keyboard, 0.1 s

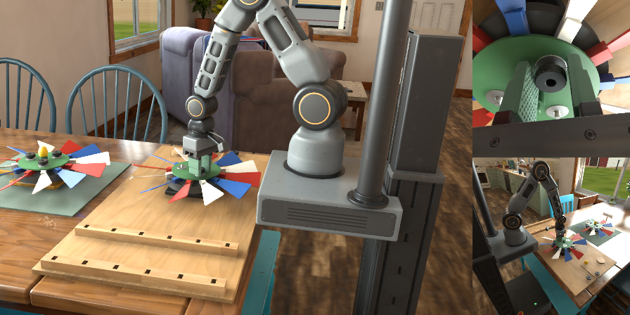R -85 498 1232, -1 100 0, -60 -1 -80, 32. Base. Camera 1353, 1 35 94, 100 -4 0

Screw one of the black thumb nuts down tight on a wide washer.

> q12
